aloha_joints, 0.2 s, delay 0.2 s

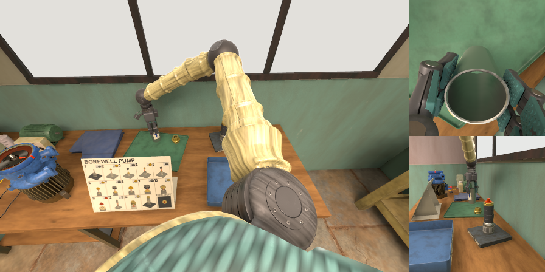R joints 109 52 40 84 108 58 -29, 794 -499 153, 0 0 -100, 77 -63 0, 57. Torso joints 727. Base. Head -55 45. Camera 98 -68 848, 40 -58 -71, -82 -57 0
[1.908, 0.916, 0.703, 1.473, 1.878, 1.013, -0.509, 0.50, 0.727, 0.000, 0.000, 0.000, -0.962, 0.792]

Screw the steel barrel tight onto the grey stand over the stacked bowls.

[2.070, 1.078, 0.658, 1.613, 1.804, 1.111, -0.632, 0.44, 0.727, 0.000, 0.000, 0.000, -0.961, 0.792]
